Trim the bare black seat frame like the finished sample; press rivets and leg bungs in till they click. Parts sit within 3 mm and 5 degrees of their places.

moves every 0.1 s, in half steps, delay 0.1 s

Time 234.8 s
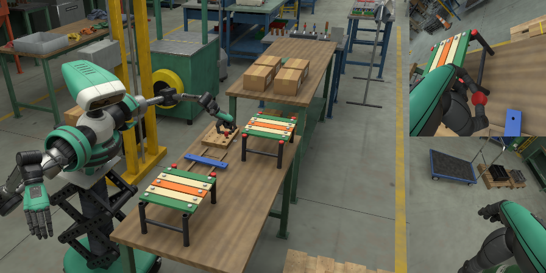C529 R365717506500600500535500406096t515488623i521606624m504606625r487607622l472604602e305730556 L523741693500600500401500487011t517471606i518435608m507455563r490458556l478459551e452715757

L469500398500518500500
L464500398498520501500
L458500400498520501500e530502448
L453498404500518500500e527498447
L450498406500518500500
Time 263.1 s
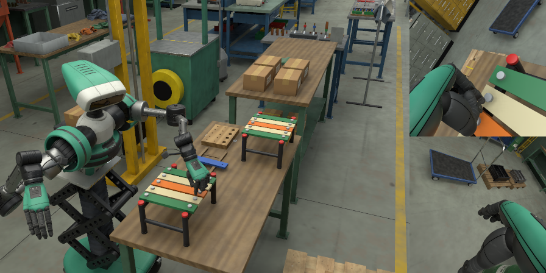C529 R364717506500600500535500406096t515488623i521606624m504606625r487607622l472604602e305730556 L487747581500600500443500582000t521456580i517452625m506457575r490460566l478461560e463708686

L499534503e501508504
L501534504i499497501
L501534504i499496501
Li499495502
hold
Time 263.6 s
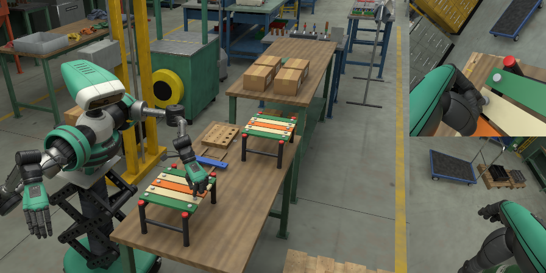C529 R364717507500600500535500406096t515488623i521606624m504606625r487607622l472604602e305730556 L487747581501600498443502582000t521456580i518455623m506457575r490460566l478461560e463708686

L499530506i499496501
L499512506
L502494511i499496501
L515486533503498501500i499496502
L528480561500494500500i500500501
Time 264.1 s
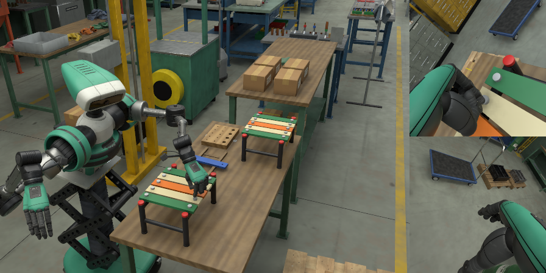C529 R365718506500600500535500406096t515488623i521606624m504606625r487607622l472604602e305730556 L487747582500600500443500582000t521456580i517451624m506457575r490460566l478461560e464707689

L534486581500492500500i500503499
L536496584501494502500i500502499e515496575
L534504574501494502500
L526508560i500498501
L513518533
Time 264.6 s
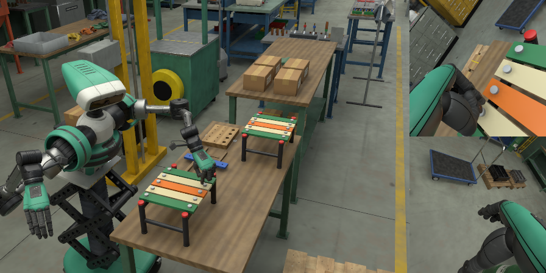C529 R365717506500600500535500406096t515488623i521606624m504606625r487607622l472604602e305730556 L496745602500600499438500579000t521456580i518455624m506457575r490460566l478461560e467707707

L504524512
L499528503502498499500
L498532501i499498501
L498534501
hold
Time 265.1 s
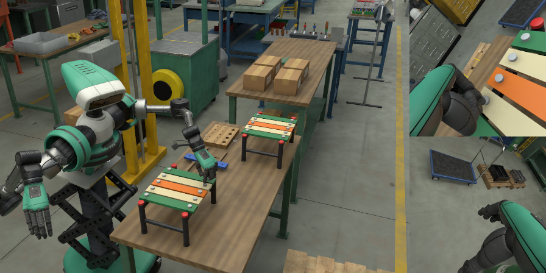C529 R364717506500600500535500406096t515488623i521606624m504606625r487607622l472604602e305730556 L497747605501600498437502578000t521456580i518455624m506457575r490460566l478461560e467709708

hold
hold
L500506507
L504486517
L521482544501494502500i499496501
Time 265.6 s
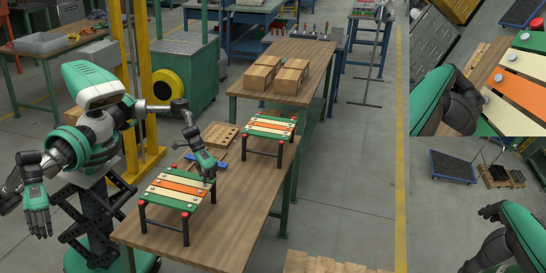C529 R364718506500600500535500406096t515488623i521606624m504606625r487607622l472604602e305731556 L497747606500600500437501578000t521456580i517453624m506457575r490460566l478461560e467709709

L531488566500488500500i500498501e499490552
L523506555500490500500
L509520528i500499500
L504530509501498502500
L499532503i500501500
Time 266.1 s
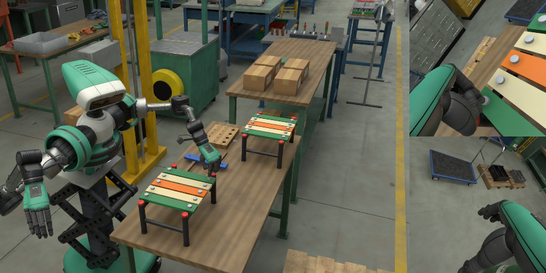C529 R364717507500600500535500406096t515488623i521606624m504606625r487607622l472604602e305730556 L502747617501600499433501574000t521456580i518452624m506457575r490460566l478461560e467709718

L498532504i499498501
hold
Li500499500
Li500499500
L501528504
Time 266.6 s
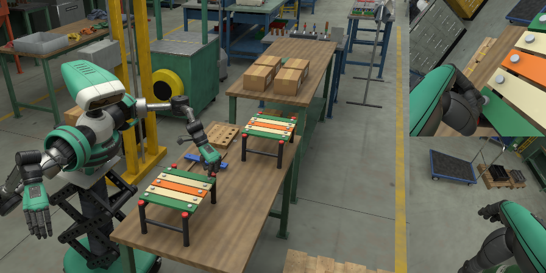C529 R364717506500600500535500406096t515488623i521606624m504606625r487607622l472604602e305730556 L502747617501600498432502573000t521456580i517453624m506457575r490460566l478461560e467709718

L501506509i500500501
L505486518504498502500i500499501
L521484544503492501500
L529492563502488499500
L518516548500490500500
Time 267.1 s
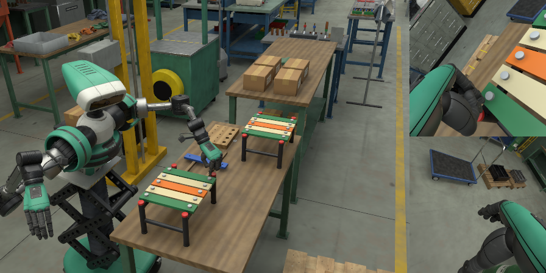C529 R365717506500600500535500406096t515488623i521606624m504606625r487607622l472604602e306730556 L505745623500600500429500571000t521456580i517452625m506457575r490460566l478461560e466709724

L506532520e497506517
L502536503
L500530500
L497532502i499498501
hold
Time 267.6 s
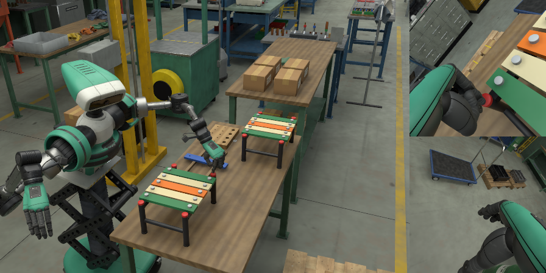C529 R364717506500600500535500406096t515488623i521606624m504606625r487607622l472604602e305730556 L507749628501600498427502568000t521456580i518455624m506457575r490460566l478461560e466710727

Li499497501
hold
L497524502
L497506502i499495501
L492484503504502502500
L469472514503510501500i499496501
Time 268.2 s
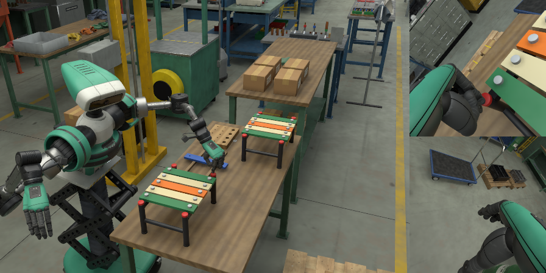C529 R364717506500600500535500406096t515488623i521606624m504606625r487607622l472604602e305731556 L506749628500600499427500568000t521456580i517453624m506457575r490460566l478461560e466709727

L438470526500516500500i499497501
L416482536500522500500i500498501e483492556
L408494539500524500500i500499500
L406500540501526502500
L405504541501526502500
